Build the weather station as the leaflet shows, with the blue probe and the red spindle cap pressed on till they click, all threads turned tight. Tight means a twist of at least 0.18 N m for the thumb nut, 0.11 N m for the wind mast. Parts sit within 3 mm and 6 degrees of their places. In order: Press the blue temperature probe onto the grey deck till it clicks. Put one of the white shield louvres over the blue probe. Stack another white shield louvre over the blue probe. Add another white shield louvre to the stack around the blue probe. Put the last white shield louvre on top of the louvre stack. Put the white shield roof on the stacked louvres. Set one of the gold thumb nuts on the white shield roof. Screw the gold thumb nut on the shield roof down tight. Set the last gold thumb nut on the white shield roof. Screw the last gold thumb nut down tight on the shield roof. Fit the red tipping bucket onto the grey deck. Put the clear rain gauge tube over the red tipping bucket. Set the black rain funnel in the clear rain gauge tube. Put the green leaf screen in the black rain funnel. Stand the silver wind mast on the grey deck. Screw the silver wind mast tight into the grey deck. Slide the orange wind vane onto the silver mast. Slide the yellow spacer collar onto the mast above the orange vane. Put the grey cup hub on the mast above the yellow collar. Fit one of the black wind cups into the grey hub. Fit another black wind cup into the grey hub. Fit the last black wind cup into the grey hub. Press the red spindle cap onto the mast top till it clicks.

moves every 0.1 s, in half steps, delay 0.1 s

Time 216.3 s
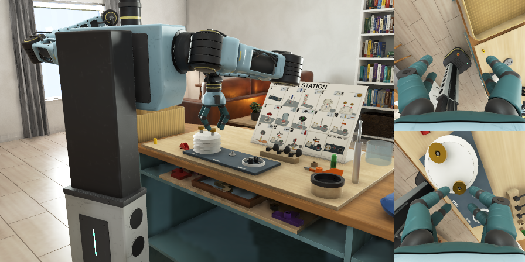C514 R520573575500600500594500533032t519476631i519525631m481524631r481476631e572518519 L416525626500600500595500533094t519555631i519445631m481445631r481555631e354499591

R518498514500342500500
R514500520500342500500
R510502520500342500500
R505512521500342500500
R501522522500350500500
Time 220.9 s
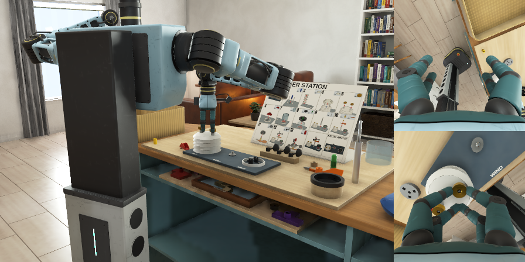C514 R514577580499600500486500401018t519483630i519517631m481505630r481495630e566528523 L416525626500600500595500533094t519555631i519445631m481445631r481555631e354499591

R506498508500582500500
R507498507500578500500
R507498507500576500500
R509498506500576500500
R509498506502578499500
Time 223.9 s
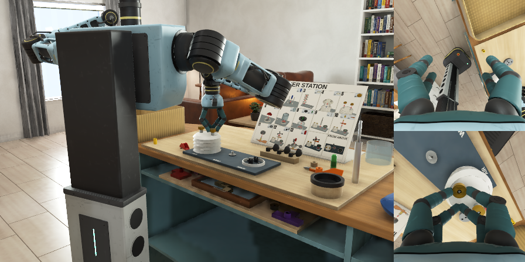C514 R518577584500600501400500493018t517483630i519517631m481505630r481495630e563534522 L416525626500600500595500533094t519555631i519445631m481445631r481555631e354499591

R503498498500520500500
R503498498502524499500i499457468
Ri499457468
R502498496500512500500i499457468
Ri499457468
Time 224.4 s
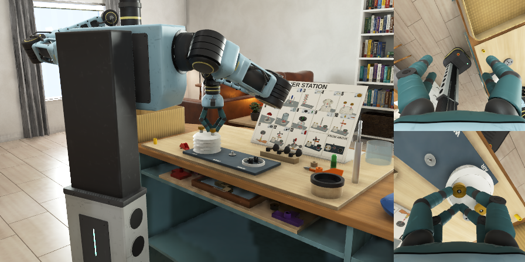C514 R519577584500600501400500504018t519483630i519517630m481505630r481495630e563534522 L416525626500600500595500533094t519555631i519445631m481445631r481555631e354499591

Ri499457468
Ri499457468
R500498497i499457468
Rt500522490i499465479m500469477r500530478
Rt500508497i499487495m500488494r500511494
Rt500499500i500501500m500501500r500499500
Rt500497500i500503500m500503500r500497500
Rt500495500i500504500m500505500r500496500
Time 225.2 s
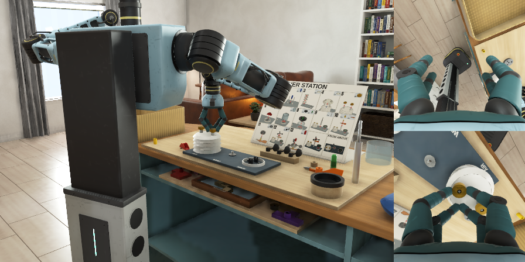C514 R519577584500600501400500507022t518481630i519519631m481506630r481493630e563534522 L416525626500600500595499533094t519555631i519445631m481445631r481555631e354499591

Rt500488501i500511500m500518501r500482501
Ri500509500m500518501r500482501
Rt500496500i500504500
Rt500502500m500507500r500493500
hold
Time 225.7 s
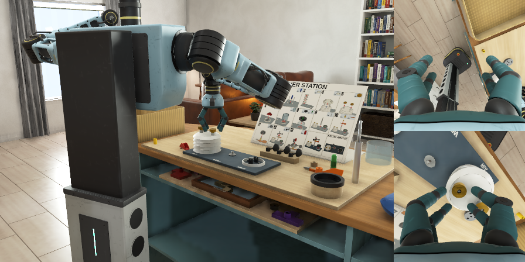C514 R519577584500600501400500507041t518471631i519528631m481524631r481476631e563534522 L416525626500600500595500533094t519555631i519445631m481445631r481555631e354499591

Rm500503500r500498500
Rm500503500
Rm500504500
hold
Rm500504500
Rm500505500
R499494498
R492472503500496500500
R481448511500492500500m500505501e502460533
R453432531500480500500e489436564
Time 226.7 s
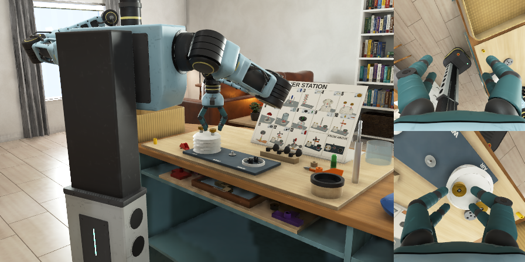C514 R519576584500600501400500507038t518473631i519528631m481526630r481473631e563534522 L416525626500600500595500533094t519555631i519445631m481445631r481555631e354499591

R428434551499470498500m500501501e472420589
R404454569499462498500m500498500e446430603
R394486576500460500500e425454601
R398530571500458500500
R411570561503458500500
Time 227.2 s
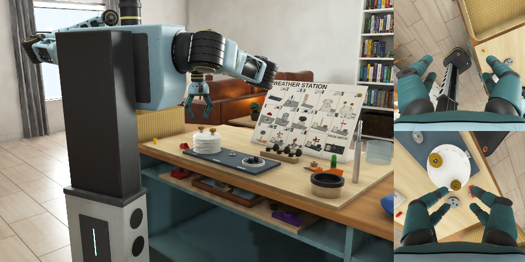C514 R503566595500600499401500485038t518473631i519528631m481528631r481473631e556522538 L416525626500600500595500533094t519555631i519445631m481445631r481555631e354499591

R432600546503462500500m500499500
R452614532503466500500
R471604518503476500500
R484582509503484500500
R491552501
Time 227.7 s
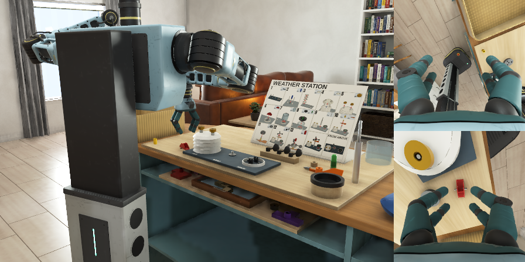C514 R491584603501600499407500463038t518473631i519528631m481527631r481473631e543526547 L416525626500600500595500533094t519555631i519445631m481445631r481555631e355499591

hold
hold
hold
hold
hold
R499522506501494502500t500502499i500496499m500496499r500504499
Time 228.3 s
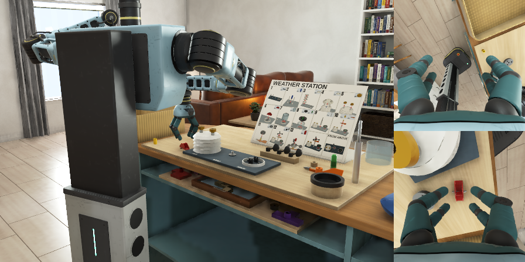C514 R490589604501600500408500461038t518473631i519528631m481527631r481473631e541529547 L416525626500600500595499533094t519555631i519445631m481445631r481555631e354499591

R498544511501490502500t500509498i500486497m500485496r500515496
R497560510501490502500t500503500i500494499m500494499r500506499
R496558505t500510498i500485496m500484496r500515496
R498542501t500497501i500505502m500506502r500494502
hold
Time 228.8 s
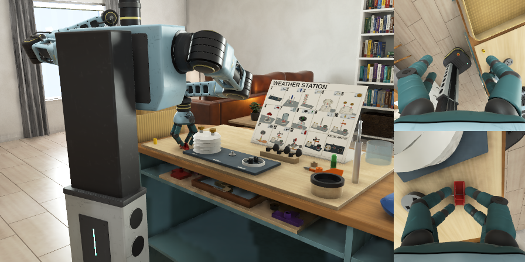C514 R490598606500600500410500457018t518481629i519515628m481515629r481485628e538531547 L416525626500600500595500533094t519555631i519445631m481445631r481555631e354499591

Ri500510503m500511503r500489503
Ri500505501r500495501
Ri500502500m500502500
hold
Rt500504501i500495500m500494500r500505500 Lt500493500i500506500m500506500r500494500
Rm500495500 Lt500487500i500512500m500512500r500488500
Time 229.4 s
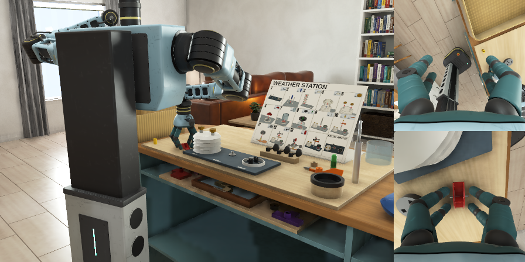C514 R490600606500600500410500456032t518476631i519525631m481525631r481475631e538532547 L416525626500600500595499533094t519555631i519445631m481445631r481555631e354499591

Rt500505500i500495500m500495500r500505500 Lt500487500i500512500m500512500r500488500
Rt500506500i500495500m500494500r500505500 Lt500487500i500511500m500512500r500488500
Rt500504499i500495499m500495499r500505499 Lt500487500i500511500m500512500r500488500
Rt500512495i500482493m500482493r500518493 Lt500488500i500512500m500512500r500488500
Rt500518492i500473487m500473487r500527487 Lt500488500i500512500m500512500r500488500
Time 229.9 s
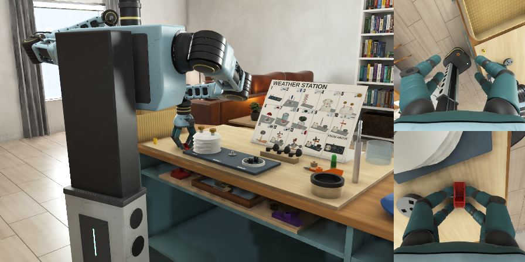C514 R490600606500600500410500456018t518483631i519517631m481517631r481483631e538532547 L416525626500600500595499533057t519534631i519461631m481463631r481537631e354499591

Rt500515494i500477489m500477489r500523489 Lt500490500i500512500m500512500r500488500
Rr500522490 Lt500495500i500511500m500510500r500490500
Ri500478490 Lt500497500i500506500m500505500r500495500
Rm500478490r500521490 Lt500499500i500502499
Rt500513495 Lt500494499i500508498m500508498r500492498
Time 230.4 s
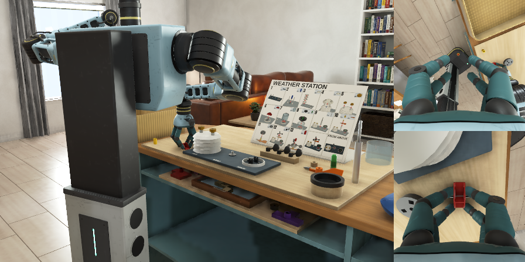C514 R490600606500600500410500456014t518485630i519515630m481515630r481485630e538532547 L416525626500600500595499533031t519523631i519476631m481476631r481524631e354499591

Ri500479490m500479490r500521491 Lt499500500i500501500m500501500r500499500
Lt500496499i500508498m500508498r500492498
Lt500502501i500499501m500498501r500502501
hold
hold
hold
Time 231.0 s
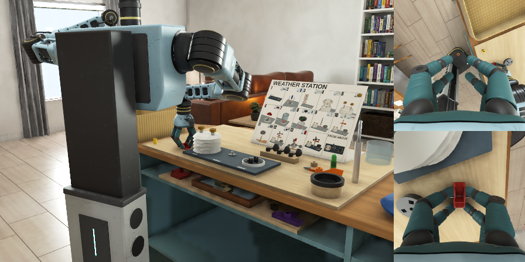C514 R490600606500600500410500456014t518485630i519515630m481515630r481485630e538532547 L416525626500600500595499533025t519521631i519480631m481480631r481520631e354499591

R500494497
R500466497500498500500
R500432497500496500500
R500394497500494500500
R502374496500492500500
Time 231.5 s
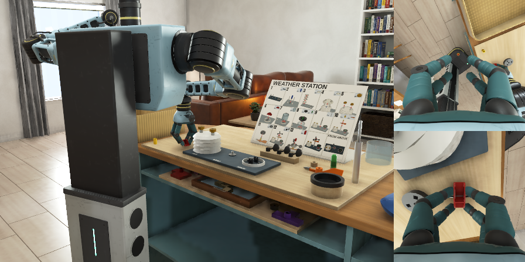C514 R490594606500600500411500455014t518485630i519515630m481515630r481485630e539531547 L416525626500600500595499533027t519522631i519479631m481478631r481522631e354499591

R502382496500492500500
R502404496499492498500
R500440497
hold
R500488497498498501500
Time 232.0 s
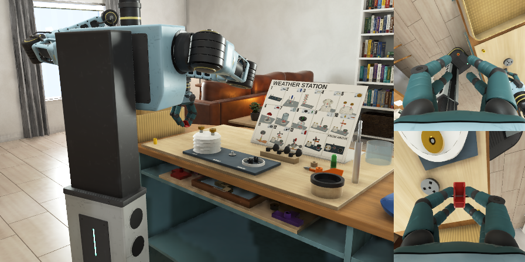C514 R490575606500600501413501451014t518485630i519515630m481515630r481485630e542523549 L416525626500600500595499533027t519522631i519479631m481478631r481522631e354499591

R500494497
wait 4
L502498496
Rt500512496i500480491m500480491r500520491
hold
hold
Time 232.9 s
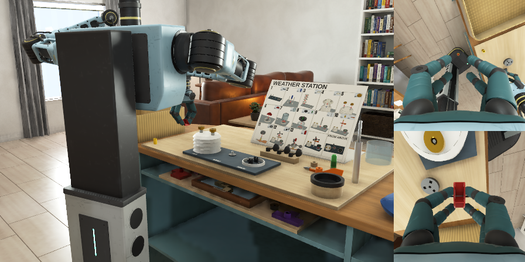C514 R490574606500600500413500451014t518485630i519515630m481515630r481485630e542522549 L416525626500600500595499533027t519522631i519479631m481478631r481522631e355499591

Ri500481492r500519492
R500498497t500511496m500481492r500518492 L502496496
R500496497i500482492m500482492
Rt500510497i500483493m500483493r500517493
hold
Rr500516493 L499496496
Rt500509497i500484494m500484494
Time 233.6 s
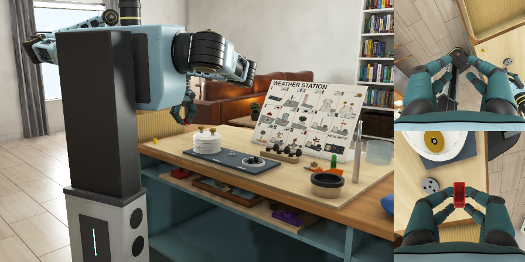C514 R490574606500600500413500451014t518485631i519516630m481515630r481485630e542522549 L416525626500600500595499533027t519522631i519479631m481478631r481522631e355499591

Ri500485494m500485494r500515494
Rt500508497i500486495m500486495r500514495
Ri500487495m500487495r500513495
Rt500507497
Rr500512495 B497497505
B492489514
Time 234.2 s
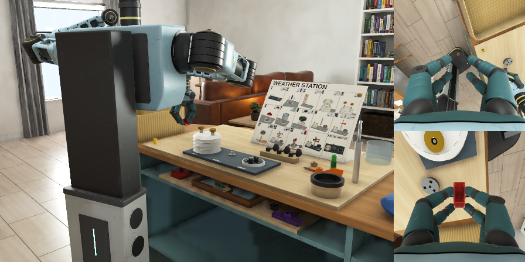C514 R490574606500600500413500451015t518485630i519516630m481516631r481484630e542522549 L416524626500600500595499533027t519522631i519479631m481478631r481522631e355499591

Rt500509497i500485494m500485494r500514494 B485479527
Ri500484493m500484493r500516493 B479470539
Rt500510497i500483493m500483493 L505494487 B474462549
B469455558
Ri500484493 B466449566
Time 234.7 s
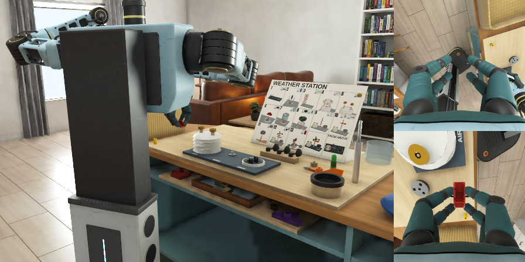C514 R485574597500600500419500442015t518485630i519516630m481515630r481485630e543522545 L410524609500600500590499543027t519522631i519479631m481478631r481522631e352499567

B463445571
Rt500508497i500485494m500485494r500514494 B462442573
Ri500486494m500486494 B462442574
Ri500487495r500513495 B463443573
Rm500487495 B464446569
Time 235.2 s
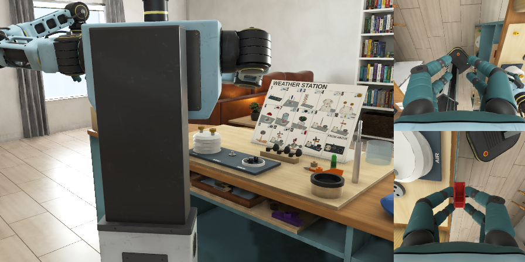C514 R478574571500600500438500421015t518485631i519516630m481515630r481484630e547522539 L402524561500600501575499566027t519522631i519479631m481478631r481522631e357499512

B467451563
B471457555
B476465546
B482473535
B488483523
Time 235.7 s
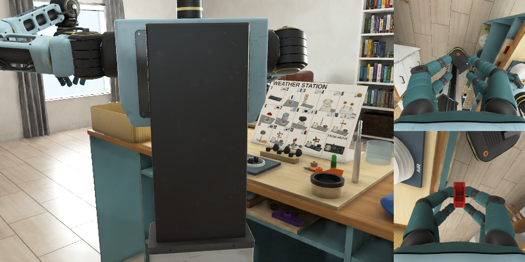C514 R478574551500600500455500410015t518485631i519516630m481515630r481484630e552522533 L406524527500600501560499580027t519522631i519479631m481478631r481522631e373499466

B494492510
hold
hold
hold
hold
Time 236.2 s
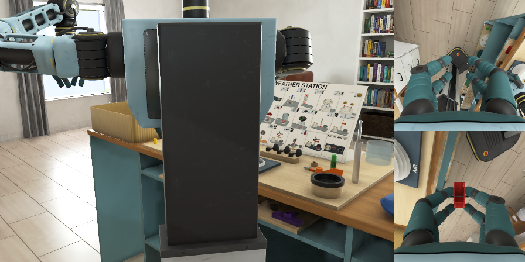C514 R478574549500600500458500409015t518485631i519516630m481515630r481484630e553522533 L406525523500600500558500581027t519522631i519479631m481478631r481522631e377499458

hold
hold
hold
hold
hold
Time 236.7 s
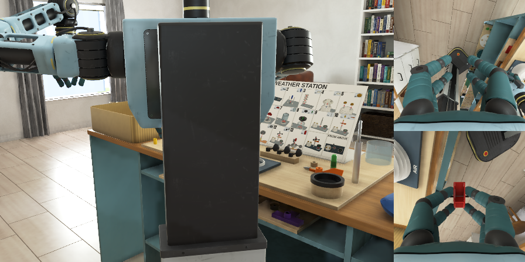C514 R478574549500600500458500409015t518485631i519516630m481515630r481484630e553522533 L406524523500600500558499581027t519522631i519479631m481478631r481522631e377499458

R503498498
hold
hold
hold
R534504496500506500500
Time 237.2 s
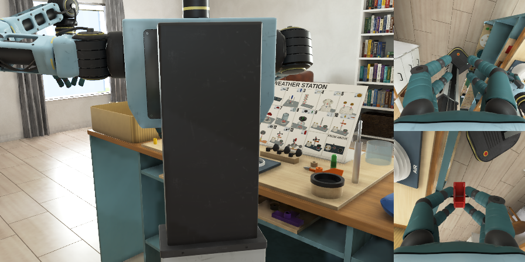C514 R478574549500600500458500409015t518485631i519516630m481515630r481484630e553522533 L406524523500600500558499581027t519522631i519479631m481478631r481522631e377499458

R567510491500510500500
R609518488500518500500
R637522485500522500500
R654524481500524500500
R661526481498526501500
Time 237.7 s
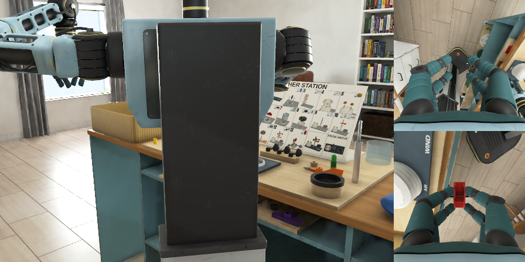C514 R491576548499600500451500413015t518485631i519516630m481515630r481484630e567524533 L406525523500600500558499581027t519522631i519479631m481478631r481522631e377499458

R662526479497526500500
R662526479497526500500
R664526478499526498500
R662528479499526498500
R660528479499524498500
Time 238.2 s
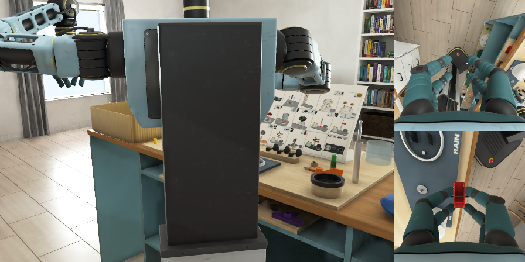C514 R525582545498600501436499423015t518485631i519516630m481515630r481484630e596525523 L406525523500600500558499581027t519522631i519479631m481478631r481522631e377499458

R649528482499522498500
R619532484499518498500
R583532489499514498500
R547526493
hold
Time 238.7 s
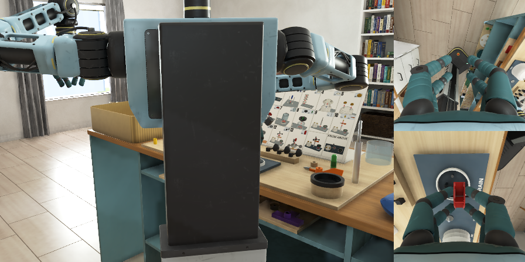C514 R549588542498600500426499432015t518485631i519516630m481515630r481484630e616521507 L407524523500600500558499581027t519522631i519479631m481478631r481522631e377499458

R509506499
hold
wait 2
R502500499
R505502504500498500500
R507502507499496498500
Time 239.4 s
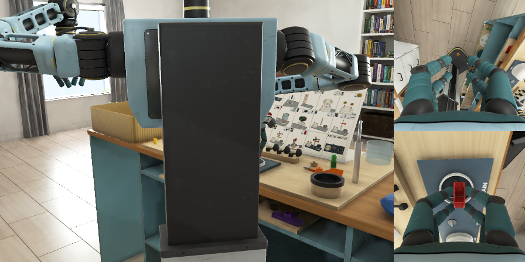C514 R551589542499600500426499433015t518485631i519516630m481515630r481484630e617520505 L406524523500600500558500581027t519522631i519479631m481478631r481522631e377499458

R509504506499494498500
R505506504
R503510500
R502512499
R502512499
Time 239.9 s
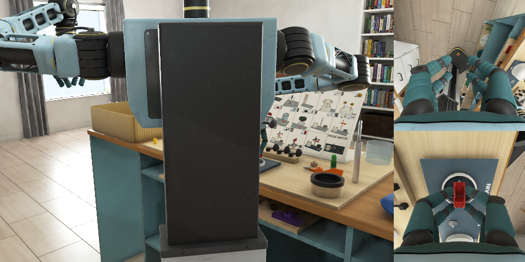C514 R552590543500600499427499431015t518485631i519516630m481515630r481484630e617521505 L406524523500600500558500581027t519522631i519479631m481478631r481522631e377499458

R502512499
R500512497
R500512497
R500510497
hold
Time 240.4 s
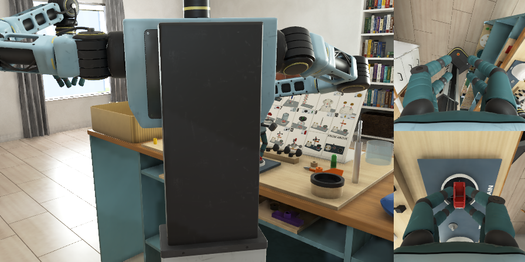C514 R552593543500600499427499431015t518485631i519516630m481515630r481484630e616521505 L406524523500600500558500581027t519522631i519479631m481478631r481522631e377499458

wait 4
Rt500504499i500493498m500493498r500506498
Rt500499500i500499500m500499500r500499500
Rt500498500i500502500m500502500r500498500
Rt500496500i500504500m500504500r500496500
Rt500490500i500511500m500511500r500490500
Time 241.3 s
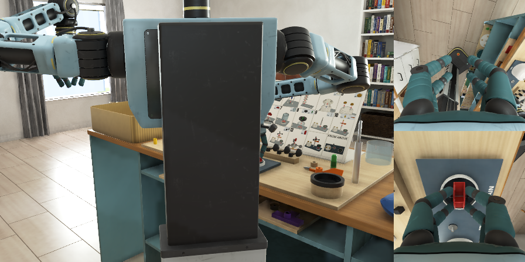C514 R552594543500600500427500431019t518482631i519518631m481517631r481482631e616522505 L406524523500600500558500581027t519522631i519479631m481478631r481522631e377499458

Rt500477500i500522500m500523500r500478500
Rt500469500i500531500m500531500r500469500
Rt500473500i500528500m500528500r500472500
hold
hold
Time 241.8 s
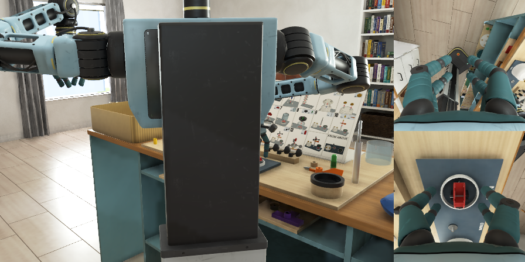C514 R552594543500600500427500431085t518448631i519549632m481549632r481451632e616522505 L406524523500600500558500581027t519522631i519479631m481478631r481522631e377499458

hold
hold
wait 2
R507484495
R516458488501502502500
R545440473501506502500
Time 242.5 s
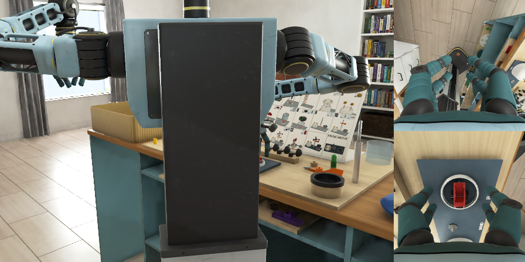C514 R553593543500600500427500431093t518445631i519555631m481554631r481445631e617522505 L406524523500600500558500581027t519522631i519479631m481478631r481522631e377499458

R583442451500512500500
R617454436500518500500
R639464433500520500500
R651470443499522498500
R658472460499520498500
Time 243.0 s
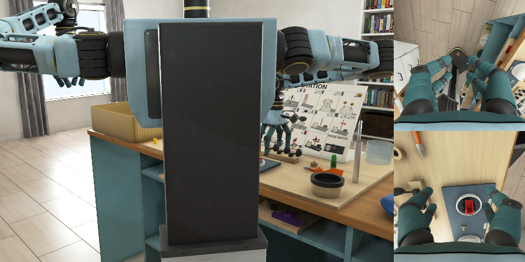C514 R568584535499600501422500437093t518445631i519555631m481554631r481445631e627510489 L406524523500600500558500581027t519522631i519479631m481478631r481522631e377499458

R664474478499520498500e513430385
R666474492499520498500e503446402
R668474500499522498500e499462420
R667476503499522498500
R668476505500522500500
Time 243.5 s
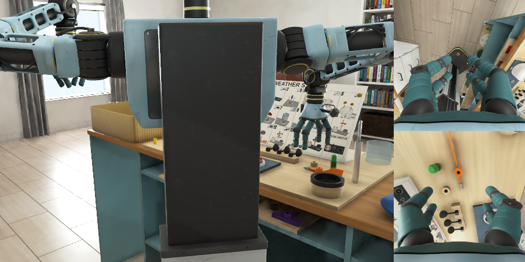C514 R602578532499600500414499450093t518445631i519555631m481554631r481445631e631496467 L406524523500600500558500581027t519522631i519479631m481478631r481522631e377499458

R667476506502522499500
R666476509502520499500
R665476514500520497500
R662480527500520497500
R657484545500522497500
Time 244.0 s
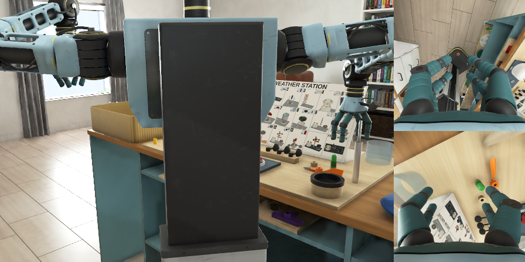C514 R635574534499600500407499462093t518445631i519555631m481554631r481445631e630494461 L407524523500600500558499581027t519522631i519479631m481478631r481522631e377499458

R649492563500522497500
R638502576500520497500
R613516572500516497500
R578530554500514497500
R546532533
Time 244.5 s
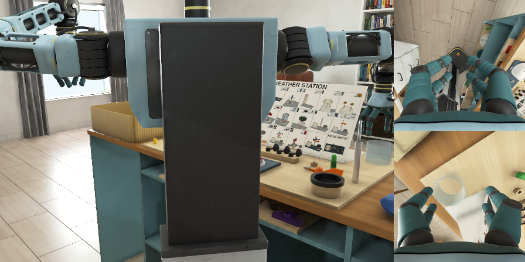C514 R663574547498600500403498475093t518445631i519555631m481554631r481445631e630502478 L407524523500600500558500581027t519522631i519479631m481478631r481522631e377499458

hold
hold
R500504500
hold
hold
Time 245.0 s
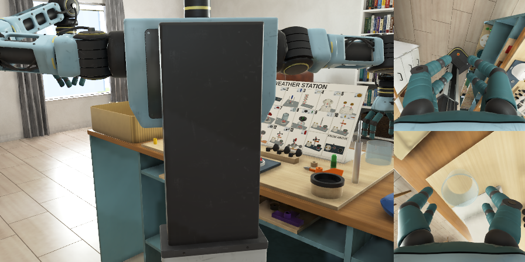C514 R667577550499600500403499478093t518445631i519555631m481554631r481445631e628506486 L407524523500600501558500581027t519522631i519479631m481478631r481522631e377499458

hold
hold
hold
R496498498
hold
R496498498
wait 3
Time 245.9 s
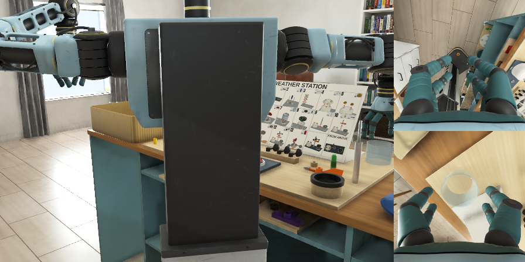C514 R666577550500600500403500478093t518445631i519555631m481554631r481445631e628506485 L407524523500600500558500581027t519522631i519479631m481478631r481522631e377499458

R497520500
R497544500
R497558500499500498500
R500558500
R499540498
hold
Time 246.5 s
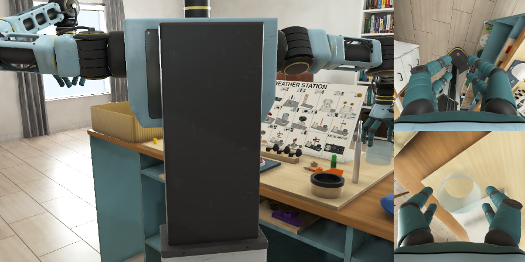C514 R666585550500600500403500478093t518445631i519555631m481554631r481445631e628509488 L407524523500600500558500581027t519522631i519479631m481478631r481522631e377499458

R498506497502500499500
hold
R499498498
hold
hold
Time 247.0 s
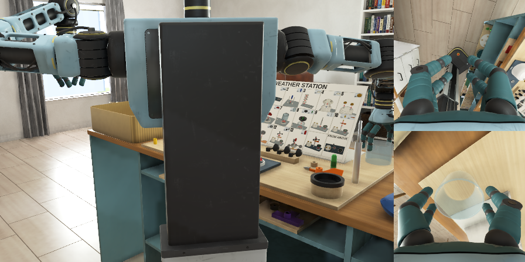C514 R666588550500600500403500478093t518445631i519555631m481554631r481445631e627510488 L407524523500600500558500581027t519522631i519479631m481478631r481522631e377499458

Rt501505500i500495500m500495500r500506500
Rt500503501i500496501m500496501r500505501
Rt500514501i500478501m500478501r500523501
Rt500504500i500496500m500496500r500504500
Ri500499499m500499499r500502499
Rt500507500i500487499m500487499r500514499
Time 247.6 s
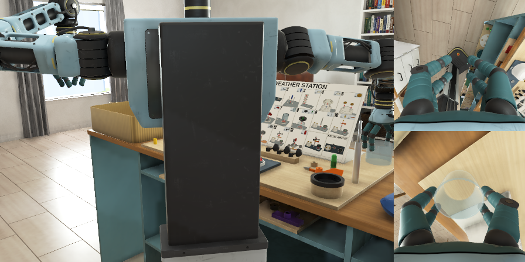C514 R666588550500600500403500478078t518452632i519547632m481546632r481454632e627510488 L407524523500600500558500581027t519522631i519479631m481478631r481522631e377499458

Rt500522498i500465495m500465495r500536494
Rt500535494i500448485m500448485r500552484
R498492497t500531495i500453488m500454488r500547487
R493468493500496500500t500524497i500460492m500461492r500539491
R483436487500488500500t500517499i500468496m500469496r500531495
R463404472500472500500t499513500i500475498m500476498r500524498
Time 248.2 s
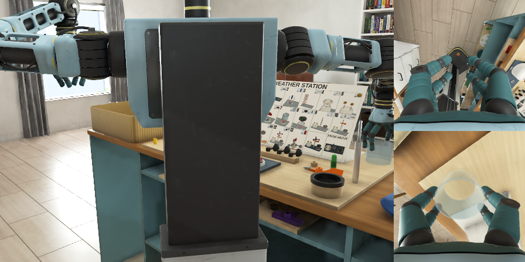C514 R666587550500600500403500477073t519456631i519545632m481544632r481457631e628509488 L407524523500600500558500581027t519522631i519479631m481478631r481522631e377499458

R444384456500456500500t499510500i500480499m500480499r500520499
R428374444500442500500t499509500i500482499m500483499r500518499e514444396
R419370438498436501500i500481499m500482499e505452398
R410376439500432503500t500511500i500479499m500480499r500521498
R401384441500430503500t500512500i500478498m500479498r500522498
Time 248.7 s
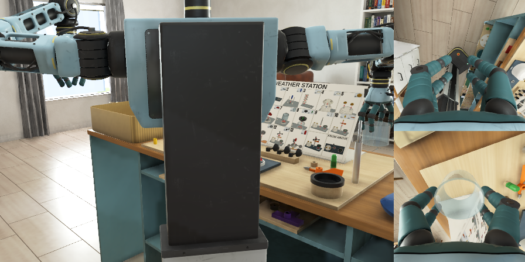C514 R656566543501600501413502451074t519454631i519545632m481544632r481456632e631498471 L407524523500600500558500581027t519522631i519479631m481478631r481522631e377499458

R383404451500428503500
R368426460498428501500
R350454470497428502500
R342476478497430502500
R336490484497430502500i500479499m500480499r500521498e501504502
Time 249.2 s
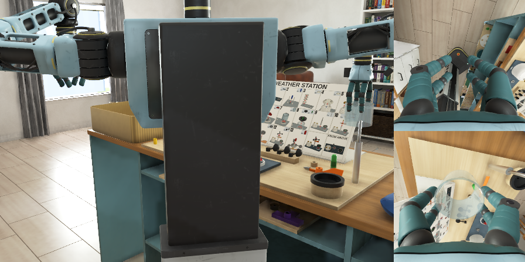C514 R634548534501600501444502417074t519454631i519545632m481544632r481456632e629493457 L407524523500600500558500581027t519522631i519479631m481478631r481522631e377499458

R336496487498432504500e504510516
R336498487500432503500e508520531
R336500487500432503500
R335504490500432503500
R336510494500432503500
